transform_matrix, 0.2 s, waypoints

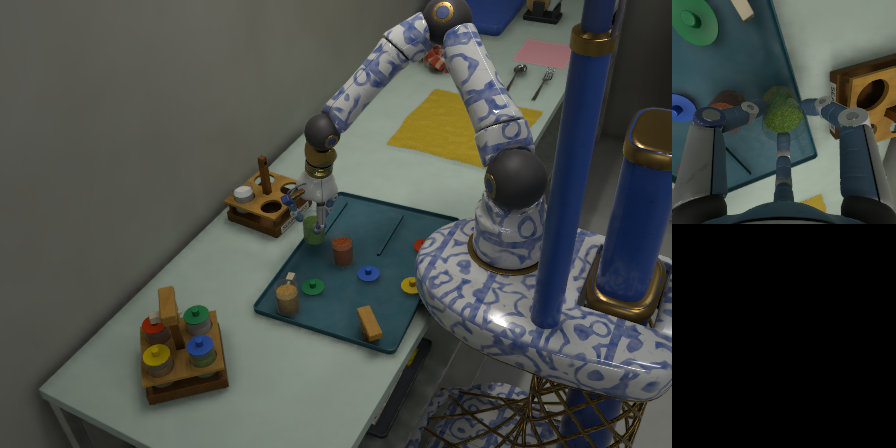R 501 31 911, 19 0 -98, 69 -71 13, 43, tips 0 -30 145, 25 14 145, -26 14 145. Base. Camera -220 1063 1927, 42 -65 -63, -87 -49 -7
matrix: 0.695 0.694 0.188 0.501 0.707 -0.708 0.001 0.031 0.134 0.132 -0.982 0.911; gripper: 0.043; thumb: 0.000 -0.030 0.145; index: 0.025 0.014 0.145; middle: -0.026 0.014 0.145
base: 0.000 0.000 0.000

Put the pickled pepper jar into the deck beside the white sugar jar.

matrix: 0.584 0.792 0.176 0.553 0.802 -0.596 0.022 -0.034 0.122 0.128 -0.984 0.944; gripper: 0.029; thumb: 0.000 -0.009 0.136; index: -0.002 -0.001 0.131; middle: 0.001 -0.001 0.130
base: 0.001 0.000 0.000
